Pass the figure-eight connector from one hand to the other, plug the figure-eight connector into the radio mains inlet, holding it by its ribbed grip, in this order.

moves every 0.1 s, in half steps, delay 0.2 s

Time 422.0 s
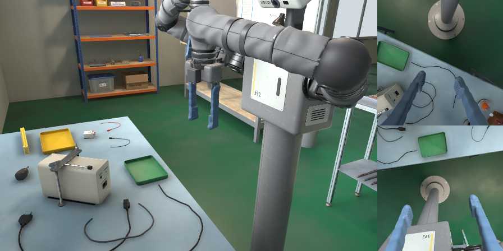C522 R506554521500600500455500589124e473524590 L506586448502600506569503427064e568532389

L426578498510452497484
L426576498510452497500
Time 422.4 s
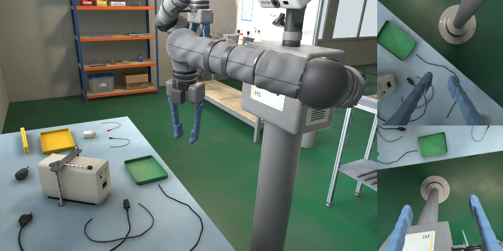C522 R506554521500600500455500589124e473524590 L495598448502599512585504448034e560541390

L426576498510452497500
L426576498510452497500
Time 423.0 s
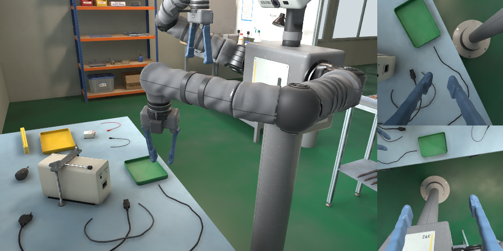C522 R506554521500600500455500589124e473524590 L478615448500598519598503482034e551555394

L422574499510452497500
L423572500509454499500
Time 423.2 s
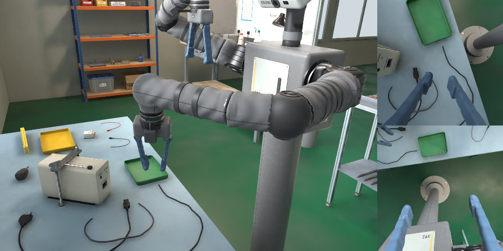C522 R506554521500600500455500589124e473524590 L471623447498597522600503499034e549559396

L426568498507460498500
L430562498504470499500
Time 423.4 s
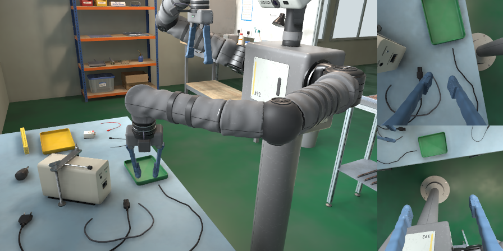C522 R506554521500600500455500589124e473524590 L465628447496597525599501512034e546564399

L435556497
L443548498
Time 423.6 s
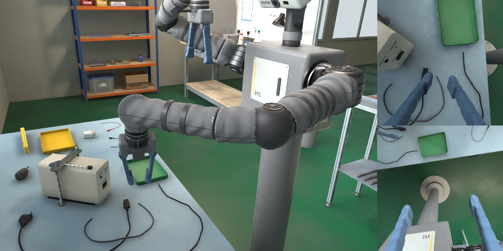C522 R506554521500600500455500589124e473524590 L459634447494596526597500523034e543568402

L449540499
L464530500
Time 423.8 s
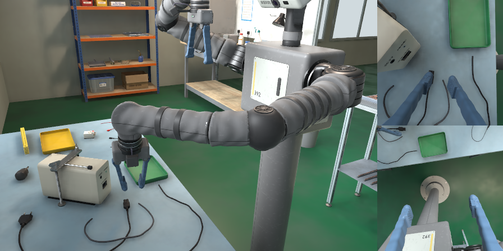C522 R506554521500600500455500589124e473524590 L454638447494596527596499527034e539571406

L479518499
hold
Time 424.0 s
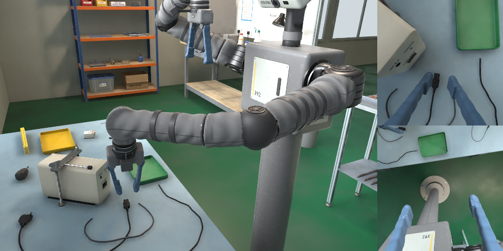C522 R506554521500600500455500589124e473524590 L450642447493596527596499528034e536573410

hold
hold
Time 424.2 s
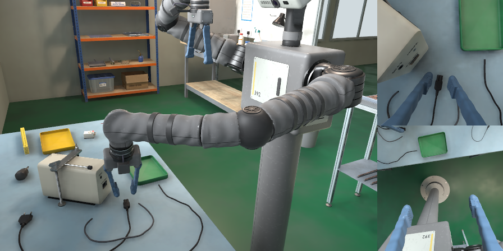C522 R506554521500600500455500589124e473524590 L449643447493596527596499528034e535574413

hold
L500502500
L502516501500502500500
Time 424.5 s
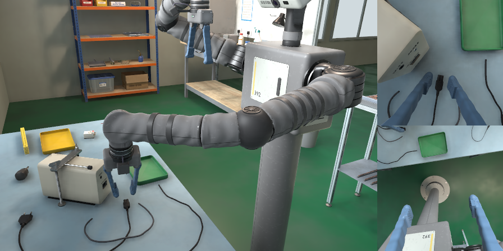C522 R506554521500600500455500589124e473524590 L448643447493596526596500528034e535574413

L504530501
L504540501500504500500
L504540501
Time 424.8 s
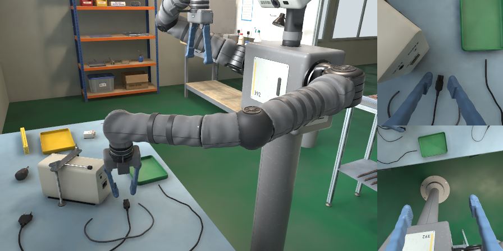C522 R506554521500600500455500589124e473524590 L448644447493596526596500528034e535574413

L502536501
L502530501
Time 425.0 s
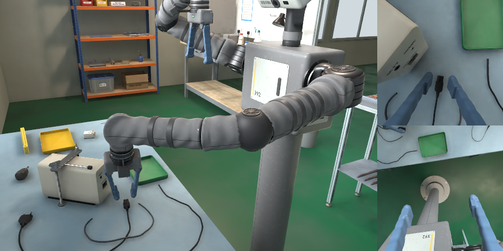C522 R506554521500600500455500589124e473524590 L449647447493596526596500527034e535575413

L500520500
hold
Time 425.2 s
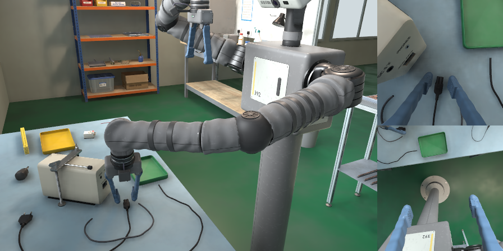C522 R506554521500600500455500589124e473524590 L449649447493596526597500526034e535577414

hold
hold
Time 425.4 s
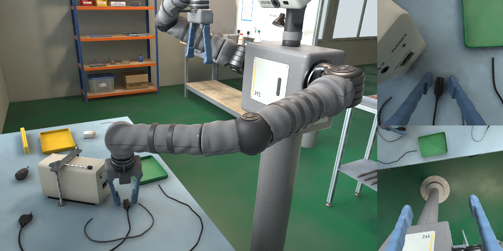C522 R506554521500600500455500589124e473524590 L449652447493596526597500526034e535578414

L500504500500500500490
L500504500500500500490
L500504500500500500490
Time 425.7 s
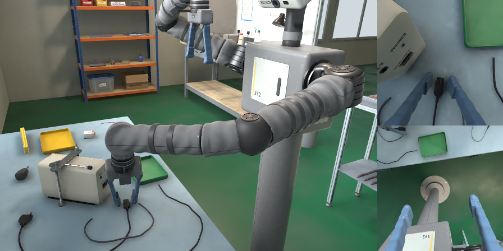C522 R506554521500600500455500589124e473524590 L449652447493596526597500526034e535578414

L500502500500500500472
L500502500
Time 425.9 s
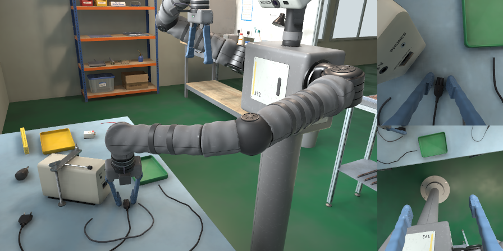C522 R506554521500600500455500589124e473524590 L449652447493596526597500526024e535578414

hold
hold
hold
